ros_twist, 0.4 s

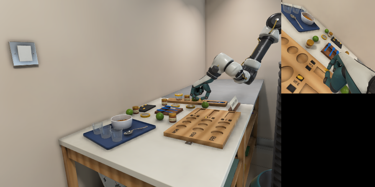R 453 -486 85, 0 0 -100, 12 -99 0, 0, tips 18 35 106, 19 55 108, 7 44 64, -10 42 57, -22 41 52. Base. Camera 1351 -178 316, -78 -60 -18, -60 80 -7

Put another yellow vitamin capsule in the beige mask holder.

twist: {linear: {x: 0.088, y: 0.202, z: -0.043}, angular: {x: 0.00, y: 0.00, z: -0.20}}
gripper: {position: 0.000}
thumb: {thumb_x: 0.000, thumb_y: 0.000, thumb_z: 0.000}
index: {index_x: 0.000, index_y: 0.000, index_z: 0.000}
middle: {middle_x: 0.000, middle_y: 0.000, middle_z: 0.000}
ring: {ring_x: 0.000, ring_y: 0.000, ring_z: 0.000}
little: {little_x: 0.000, little_y: 0.000, little_z: 0.000}
cmd_vel: {linear: {x: 0.000, y: 0.000}, angular: {z: 0.000}}
